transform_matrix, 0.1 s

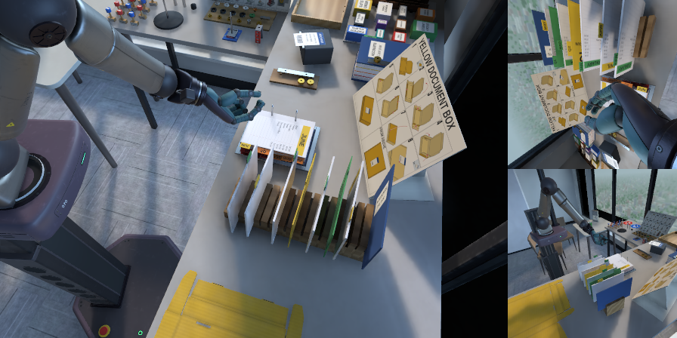R 557 264 278, 89 46 3, 25 -44 -86, 8, tips 15 36 124, 23 59 125, 6 59 125, -10 40 66, -21 39 59. Base. Camera 589 -329 882, -4 54 -84, 100 5 -2
matrix: 0.382 0.253 0.889 0.557 -0.771 -0.443 0.457 0.264 0.509 -0.860 0.026 0.278; gripper: 0.008; thumb: 0.015 0.036 0.124; index: 0.023 0.059 0.125; middle: 0.006 0.059 0.125; ring: -0.010 0.040 0.066; little: -0.021 0.039 0.059
base: 0.000 0.000 0.000

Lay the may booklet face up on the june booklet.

matrix: 0.430 0.464 0.774 0.589 -0.644 -0.443 0.624 0.207 0.632 -0.767 0.108 0.321; gripper: 0.009; thumb: 0.015 0.035 0.124; ring: -0.010 0.040 0.067
